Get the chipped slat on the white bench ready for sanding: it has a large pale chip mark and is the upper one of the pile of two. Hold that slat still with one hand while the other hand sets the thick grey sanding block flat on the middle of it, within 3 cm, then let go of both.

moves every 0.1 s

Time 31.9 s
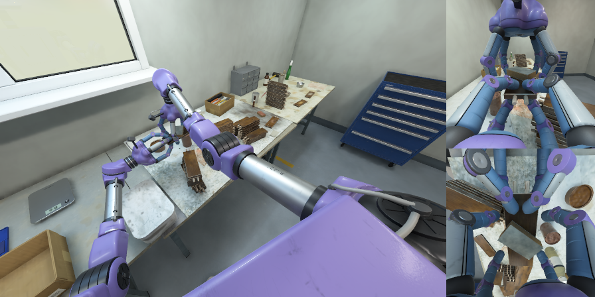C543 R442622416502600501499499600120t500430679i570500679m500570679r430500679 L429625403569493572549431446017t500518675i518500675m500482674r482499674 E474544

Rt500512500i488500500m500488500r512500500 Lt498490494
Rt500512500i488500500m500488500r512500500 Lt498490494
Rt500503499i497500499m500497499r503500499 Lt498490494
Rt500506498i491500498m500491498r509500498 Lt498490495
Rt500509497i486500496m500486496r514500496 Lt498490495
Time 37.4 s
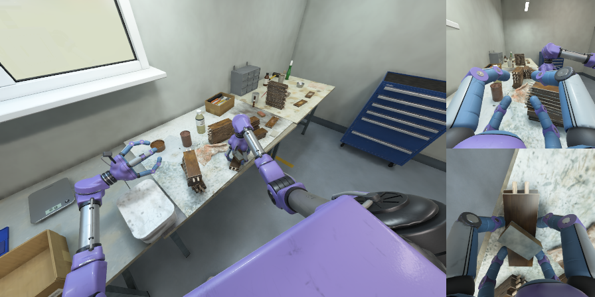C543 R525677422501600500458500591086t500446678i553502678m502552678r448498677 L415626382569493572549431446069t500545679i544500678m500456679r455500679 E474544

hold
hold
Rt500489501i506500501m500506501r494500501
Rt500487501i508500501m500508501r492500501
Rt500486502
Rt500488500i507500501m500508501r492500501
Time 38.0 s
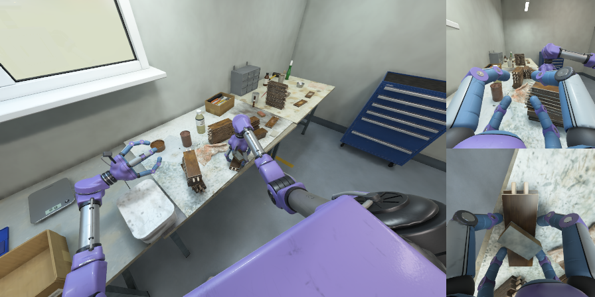C543 R525677422500600500458500591104t500435679i559502679m502558679r442498678 L415626382569493572549431446069t500545679i544500678m500456679r455500679 E474544

R500500500500499500500t500493500i507499501m499507501r492501501
Ri507499500m498507500r492501500
Ri506498500m498506500r493501500
Ri506499500m499506500r494501500
Ri506499500m499506500r495501500
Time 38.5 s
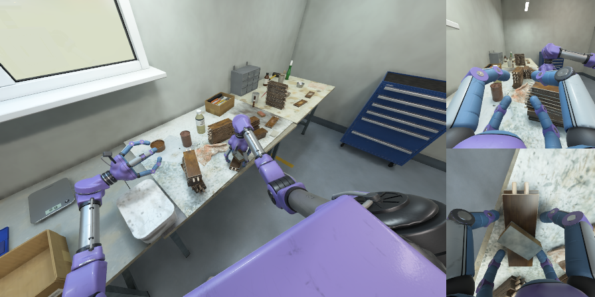C543 R525677422500600500457500590120t500428679i567500679m500568679r431499679 L415626382569493572549431446069t500545679i544500678m500456679r455500679 E474544

hold
hold
hold
R500491500
R501480501
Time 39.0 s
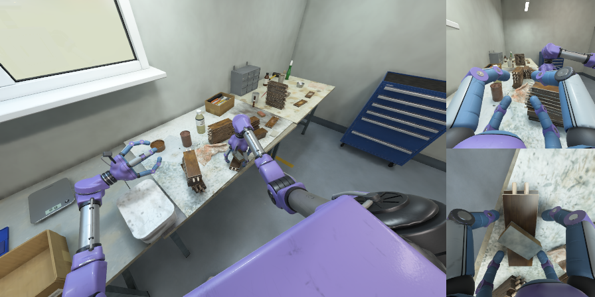C543 R525677422500600500457500590124t500428679i572500679m500572679r428500679 L415626382569493572549431446069t500545679i544500678m500456679r455500679 E474544

R504469502
R507463503
R511460505
R514459507
R515463508
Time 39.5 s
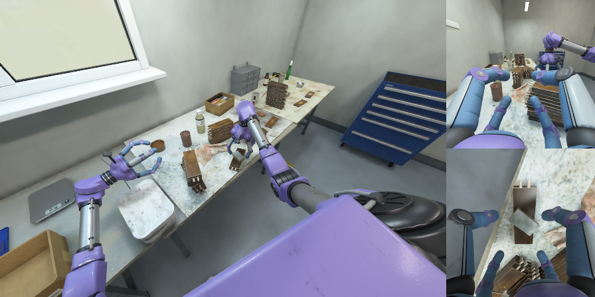C543 R528659424500600500457500590124t500428679i572500679m500572679r428500679 L415626382569493572549431446069t500545679i544500678m500456679r455500679 E474544

R514468507
R510476505
R506483503
R502491502
R501497501
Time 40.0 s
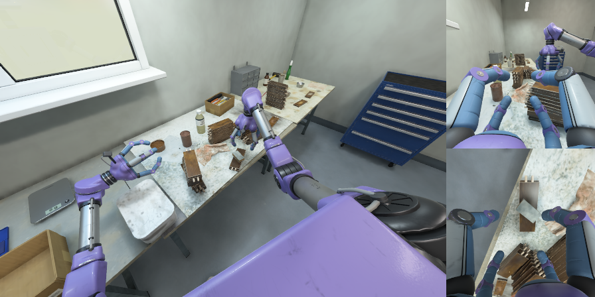C543 R533645427500600500457500590124t500428679i572500679m500572679r428500679 L415626382569493572549431446069t500545679i544500678m500456679r455500679 E474544

hold
hold
Rt500488500i512500500m500512500r488500500 Lt500512500i512500500m500488500r488500500
Rt500480500i524500500m500524500r476500500 Lt500524500i524500500m500476500r476500500
Rt500466500i530500500m500530500r467500500 Lt500534500i535500500m500465500r466500500
Rt500473500i528500499m500528499r476500500 Lt500536500i539500500m500461500r461500500
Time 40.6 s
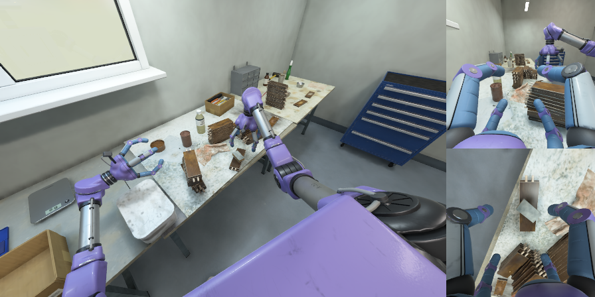C543 R534645427500600500457500590165t500408679i592500680m500592680r407500680 L415626382569493572549431446111t500566679i564500679m500436679r436500679 E474544

Rt500485500r483500499 Lt500538500i540500500m500461500r461500500
Rt500495500 Lt500531500i532500500m500468500r468500500
Rt500497500 Lt500517500i521500499m500479499r479500499
Lt500508499
Rt500500499 Lt500504499r497500499
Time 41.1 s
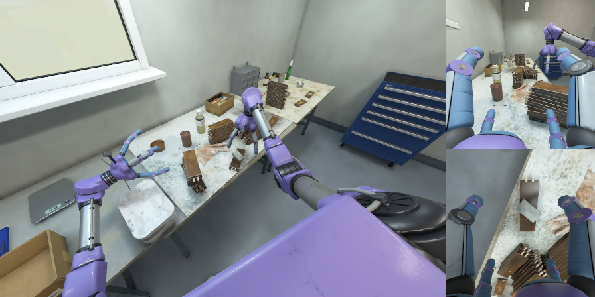C543 R534645427500600500457500590195t500389679i610500679m500610679r390500678 L415626382569493572549431446195t500608680i609500679m500391679r391500679 E474544

Rt500501500
Lt500501500
Lt500499500
hold
hold
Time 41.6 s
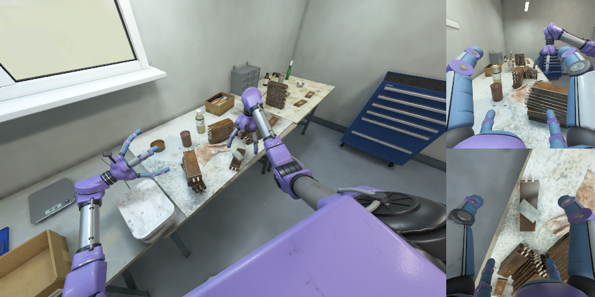C543 R534645427500600500457500590195t500390679i610500679m500610679r390500678 L415626382569493572549431446195t500610679i610500679m500390679r390500679 E474544

hold
hold
hold
hold
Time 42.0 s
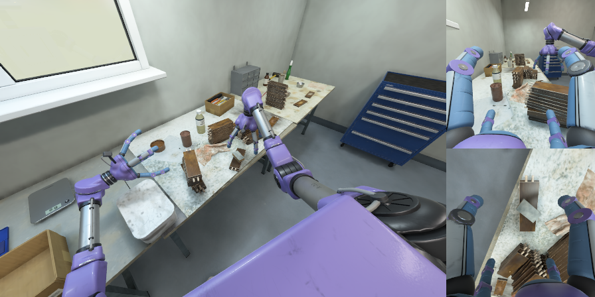C543 R534645427500600500457500590195t500390679i610500679m500610679r390500678 L415626382569493572549431446195t500610679i610500679m500390679r390500679 E474544

hold
hold
hold
hold
hold
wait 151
done
